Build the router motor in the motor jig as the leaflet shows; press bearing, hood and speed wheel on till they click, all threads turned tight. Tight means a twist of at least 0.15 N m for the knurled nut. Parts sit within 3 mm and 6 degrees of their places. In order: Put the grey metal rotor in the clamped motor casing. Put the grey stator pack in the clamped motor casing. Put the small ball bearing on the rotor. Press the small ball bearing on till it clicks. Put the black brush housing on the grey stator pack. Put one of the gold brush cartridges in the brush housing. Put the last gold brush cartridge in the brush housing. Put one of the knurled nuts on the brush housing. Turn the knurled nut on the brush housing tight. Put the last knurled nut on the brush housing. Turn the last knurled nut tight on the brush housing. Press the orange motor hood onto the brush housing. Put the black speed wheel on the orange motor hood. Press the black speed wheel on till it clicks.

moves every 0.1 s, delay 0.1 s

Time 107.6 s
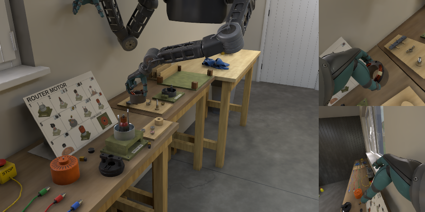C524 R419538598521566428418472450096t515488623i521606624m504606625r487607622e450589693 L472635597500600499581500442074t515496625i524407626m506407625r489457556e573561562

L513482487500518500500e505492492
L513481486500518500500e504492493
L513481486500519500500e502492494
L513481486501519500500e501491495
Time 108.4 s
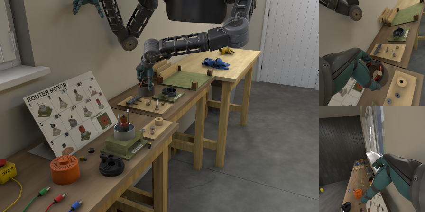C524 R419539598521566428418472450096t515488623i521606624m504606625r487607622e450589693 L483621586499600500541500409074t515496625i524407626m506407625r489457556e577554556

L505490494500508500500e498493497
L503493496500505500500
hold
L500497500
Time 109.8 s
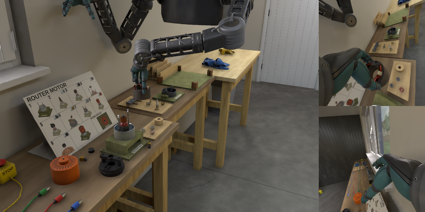C524 R410539581521566428418472451096t515488623i521606624m504606625r487607622e441589676 L476619566500600500530500405074t515496625i524407626m506407625r489457556e567552538

B559500500
B551500499
B541500499
B528500500
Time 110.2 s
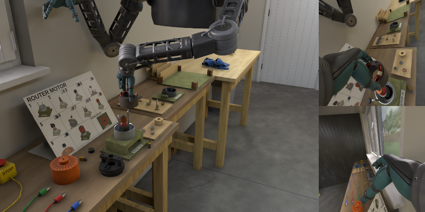C524 R399538558521566428418471451096t515488623i521606624m504606625r487607622e429589654 L464619543500600500530500405074t515496625i524407626m506407625r489457556e555552515

B514501500
hold
hold
hold
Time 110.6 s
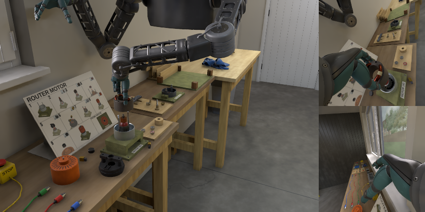C524 R395539551521566428418472451096t515488623i521606624m504606625r487607622e426589647 L461619536500600500530500405074t515496625i524407626m506407625r489457556e552552508

hold
hold
hold
L499498498
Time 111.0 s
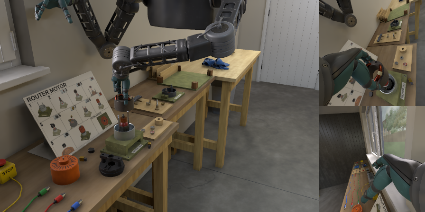C524 R395539552520566428418472451096t515488623i521606624m504606625r487607622e426589647 L461619537500600500530500405074t515496625i524407626m506407625r489457556e552552509

L498499497500499500500
hold
L499497499
hold
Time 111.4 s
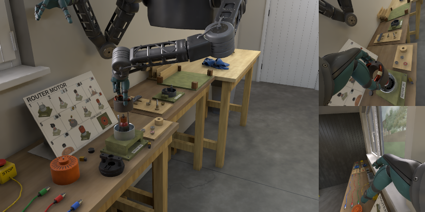C524 R395539552520566428418472451096t515488623i521606624m504606625r487607622e426589647 L461619536500600500531500405074t515496625i524407626m506407625r489457556e552552509

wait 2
L498501499500501500500
L496505498
L497507499500501500500
L499506499
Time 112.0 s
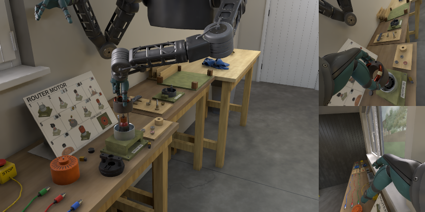C524 R395539552520566428418472451096t515488623i521606624m504606625r487607622e426589647 L460621536500600500530500405074t515496625i524407626m506407625r489457556e550553509

L499505499
L499503500
L499502500
L500502500
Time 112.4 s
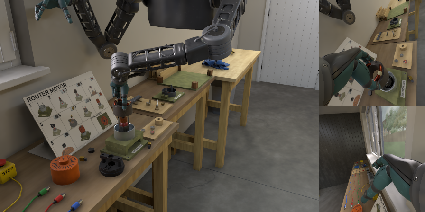C524 R395539552520566428418472451096t515488623i521606624m504606625r487607622e426589647 L460624536500600500530500404074t515496625i524407626m506407625r489457556e550555511

hold
hold
hold
L499506499
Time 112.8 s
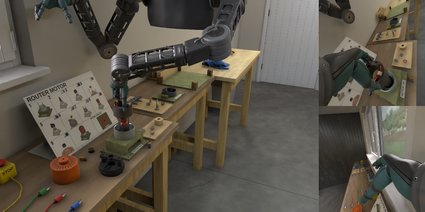C524 R395539552520566428418472451096t515488623i521606624m504606625r487607622e426589647 L460626536500600500530500404074t515496625i524407626m506407625r489457556e549555511

L499515499499501500500
L500521500t501462494m501518498
L500520500500500500500
L500520499e495507506
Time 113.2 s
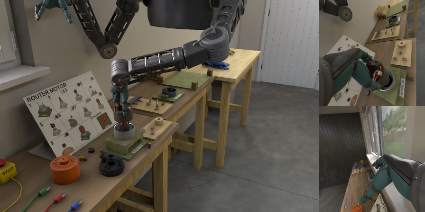C524 R395539552520566428418472451096t515488623i521606624m504606625r487607622e426589647 L460632536500600499529499404074t515496625i524407626m506407625r489457556e548558513

L499517499e494505505
L499514499e495505505
L499512500e496506506
L499512500e496506506
